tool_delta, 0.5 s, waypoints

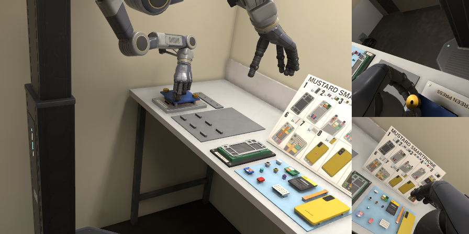R 279 298 991, 0 100 0, 86 0 52, 96, tips 15 -12 123, 21 106 124, 4 106 125, -13 107 122, -28 104 102. L 68 617 1548, -1 100 0, 4 0 100, 17, tips 15 -31 124, 23 -63 125, 6 -63 125, -10 -43 56, -22 -42 51. Base. Camera 679, 4 42 91, 99 -10 0

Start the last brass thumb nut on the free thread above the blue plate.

R500500500t500500500 L499500502500500602485t500478492i498511497m500511495r500501500l500500500 B500500500
